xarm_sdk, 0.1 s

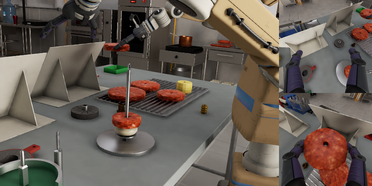R 656 -275 1117, 78 24 -58, 29 -96 0, 111, tips 0 -64 147, 0 64 148. L 600 227 1198, 62 -49 -61, -62 -78 0, 126, tips 0 75 146, 0 -74 147. Base. Camera 159 936 1267, 29 -92 -27, -95 -31 6
right.set_servo_cartesian([655.6, -274.6, 1117.5, 180.0, -54.7, 17.1])
right.set_gripper_position(748)
right.move_thumb(0.0, -63.6, 146.9)
right.move_index(0.0, 64.0, 147.6)
left.set_servo_cartesian([600.4, 227.1, 1197.6, -179.6, -52.7, -38.9])
left.set_gripper_position(850)
left.move_thumb(0.0, 74.6, 146.0)
left.move_index(0.0, -74.0, 146.6)
base.move(0.0, 0.0, 0.0)

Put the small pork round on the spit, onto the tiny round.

right.set_servo_cartesian([643.4, -223.1, 1128.9, 180.0, -54.7, 23.1])
right.set_gripper_position(649)
right.move_thumb(0.0, -29.6, 147.5)
right.move_index(0.0, 11.6, 143.9)
left.set_servo_cartesian([600.3, 227.1, 1197.7, -179.7, -52.7, -38.8])
base.move(0.2, -0.2, 0.0)
